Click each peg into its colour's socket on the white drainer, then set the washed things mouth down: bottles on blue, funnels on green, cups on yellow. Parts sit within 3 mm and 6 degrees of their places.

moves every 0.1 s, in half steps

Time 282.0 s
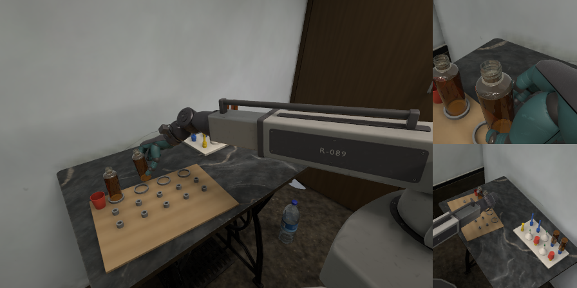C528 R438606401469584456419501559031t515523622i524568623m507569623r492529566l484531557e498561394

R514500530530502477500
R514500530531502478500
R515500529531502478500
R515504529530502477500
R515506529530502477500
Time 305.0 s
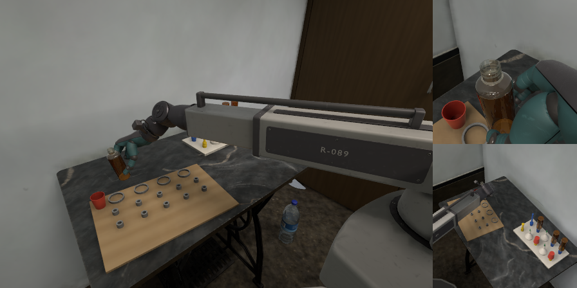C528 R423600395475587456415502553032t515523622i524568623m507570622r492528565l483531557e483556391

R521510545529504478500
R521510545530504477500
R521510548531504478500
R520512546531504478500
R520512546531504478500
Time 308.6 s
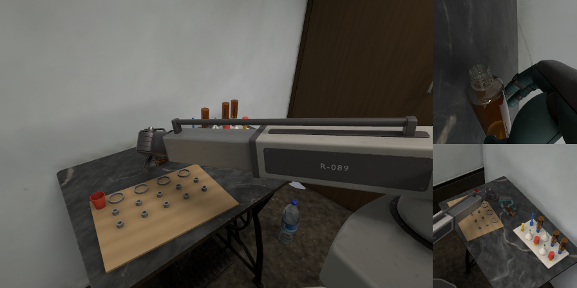C528 R446619444547571553425500566050t515515622i524580623m506580623r491531578l482532570e467575389

Rl500500502
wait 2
R502496504489500510500
R504494505479500517500
R506494506474500521500
R506496506472500525500
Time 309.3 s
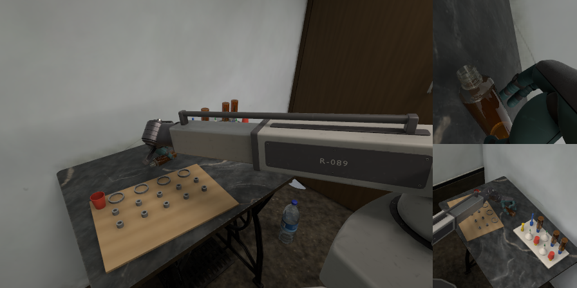C528 R447618444537583542425500566050t515515622i524580623m506580623r491531578l482532570e471571393

R506494506472500525500
R506494506472500525500
R504496508472500525500
R504496508472500525500
R507496507472500525500
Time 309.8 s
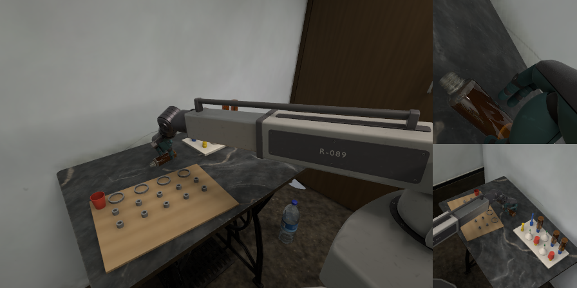C528 R447618445516597518425500566050t515515622i524580623m506580623r491531578l482532570e481565404

R507498507473500523500
R506500506473500523500
R506500506472500525500
R506500506472500525500
R506502506472500525500
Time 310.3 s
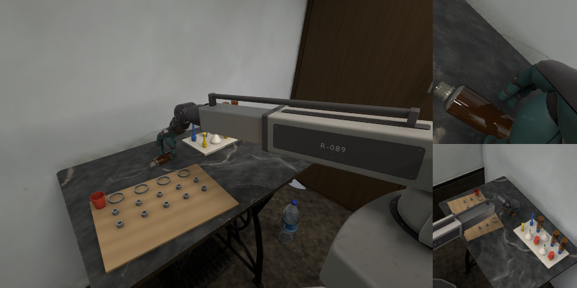C528 R447618445494600493425500566050t515515622i524580623m506580623r491531578l482532570e491564415

R506502506472500525500
R506502506472500525500
R506502506473500523500
R507504507472500525500
R506506506472500525500
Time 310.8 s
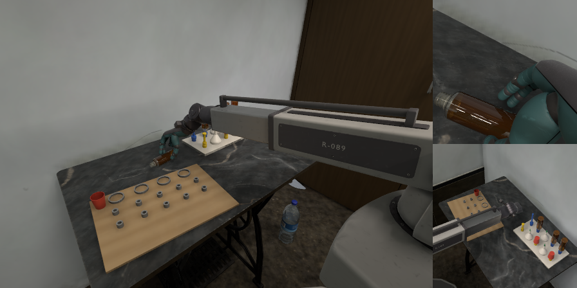C528 R448618446473591468425500566050t515515622i524580623m506580623r491531578l482532570e500569426

R504506508472500525500
R503504507473500523500
R506504506475500524500
R507504504477500521500
R504504505482500517500
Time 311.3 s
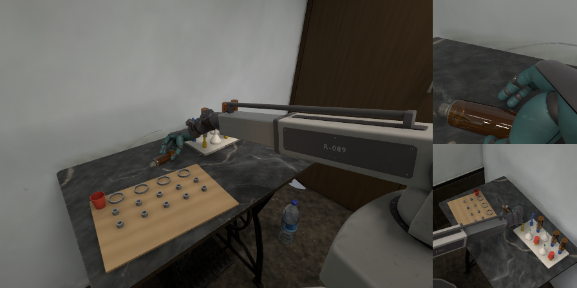C528 R448619446456574449425500566050t515515622i524580623m506580623r491531578l482532570e508578435

R502504504488500511500
hold
hold
R500498500
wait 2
R506502499500496500500
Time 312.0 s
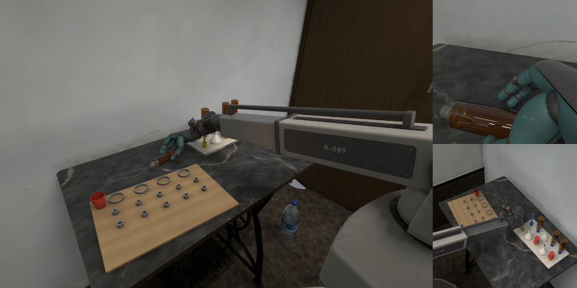C528 R448619446453571447425500566050t515515622i524580623m506580623r491531578l482532570e509580437

R509502497501492498500t500501500i500498500m500498500
Rt500505500i500495500m500495500
R503500499500498500500i500495500
R502500501i500495500m500495500
Ri500495500m500495500
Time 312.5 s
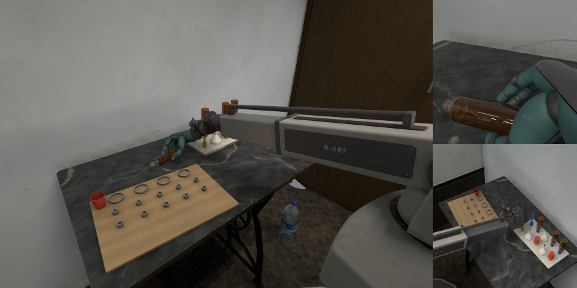C528 R449620446456571446422500563040t515520622i524575623m506574623r491531578l482532570e509580437

Ri500495500m500495500
Rt500503500i500495500m500495500
Rt500504500i500495500m500495500
Rt500499500i500497500m500495500
Rt500504499m500499499
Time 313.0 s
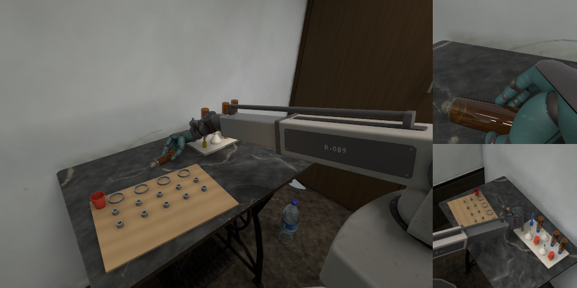C528 R449620446456571445422500563034t515520622i524569623m506568623r491531578l482532570e509580438

Rt501509498i499497499m500498498r500499497l501500498
Rt501515497i499496499m500496498r501499496l502499496
Rt501513497i499495499
Ri499493499m500494499r500499496l502499496
Rt501511498r500499496l501499496
Rm500493498r500499496l501499496
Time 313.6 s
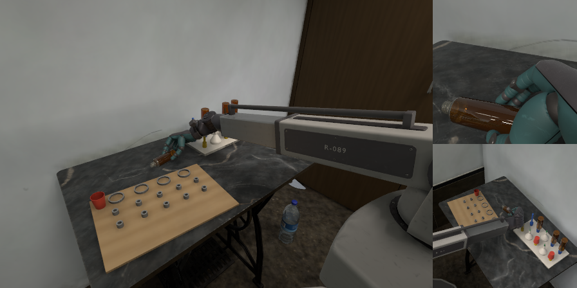C528 R449620446456571445422500563032t515522622i524569623m506568623r492530573l484530564e509580438

Rr500499496l501500496
R502496501m500494498r500499496
R502476501r500499496l500500498
R502454504502500497500i500494499m500495498r500499496l500500498
R507442512509500489500
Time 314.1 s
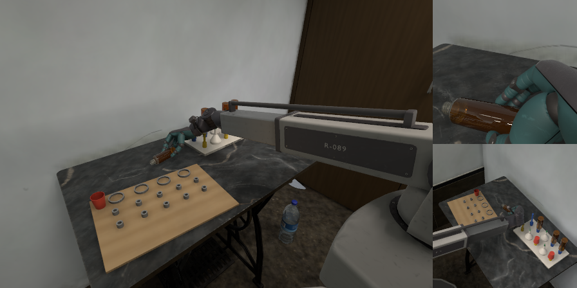C528 R450615446456572446422500563032t515521622i524568623m506568623r492528568l484530559e509576437

R510438521519502482500r500500496l500501499
R511442527525504476500
R512448529526504474500
R514454530526504474500
R514456530526504474500r500500497l501500500
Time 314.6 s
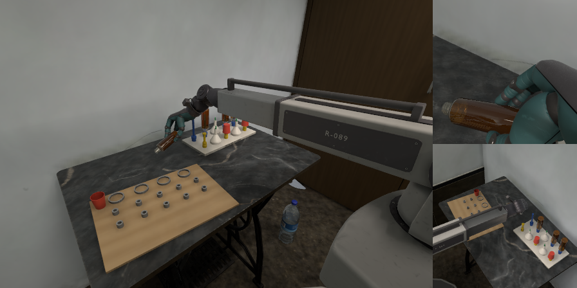C528 R453601453472589464425503566032t515521622i524568623m506568623r492528566l483531557e506555435

R513454528528504473500
R513456528528504473500
R513456528529504474500
R513456528528504475500
R512456529528504473500
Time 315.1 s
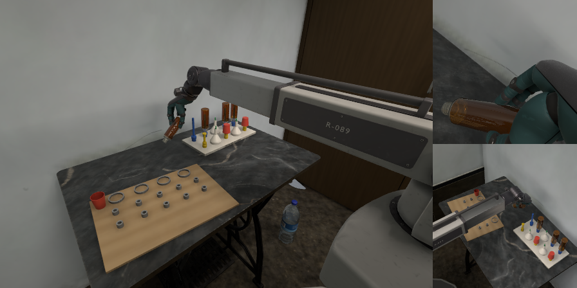C528 R457589461495599490428503569032t515521622i524568623m506568623r492528565l484531556e499539431

R512458529528504473500
R510458528528504473500
R513458528528504473500
R512458529528504473500
R513460528528502473500
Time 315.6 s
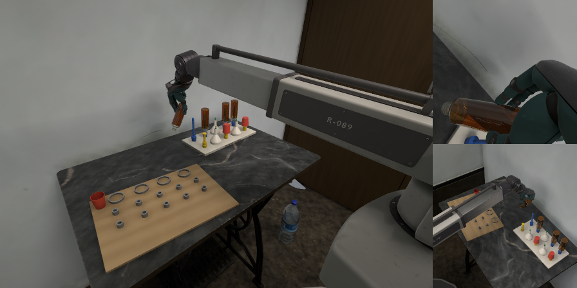C528 R461578470520597515432503573032t515521622i524568623m506568623r492528565l484531556e490529427

R514460530528504473500t502512497l500500501
R512458529528504473500
R512460529528504473500
R513462528526504474500
R511468527525502476500
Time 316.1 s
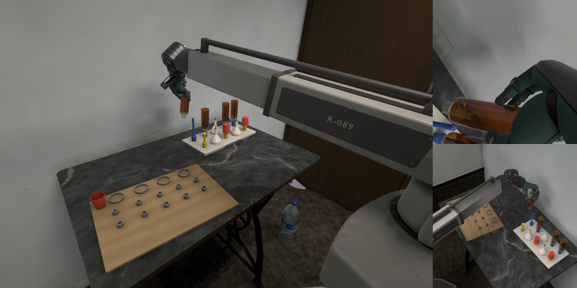C528 R465566478544582536435501576032t515522622i524568623m506568623r492528564l483531557e482525424

R509480523523502479500
R508506517516502487500
R505526511507502493500
R504522505502500497500
R502508501501500498500
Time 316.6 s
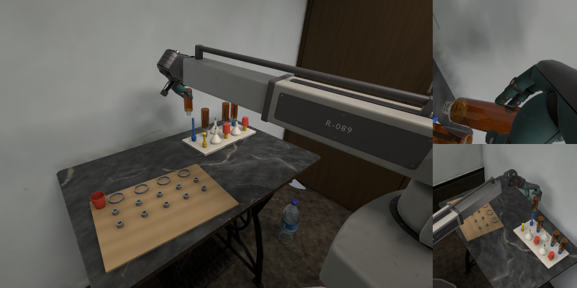C528 R467567482553572545436499577032t515522622i524568623m506568623r492528564l483531557e479530423

R502500501
hold
R504500501
R512502496
R522502493502500501500
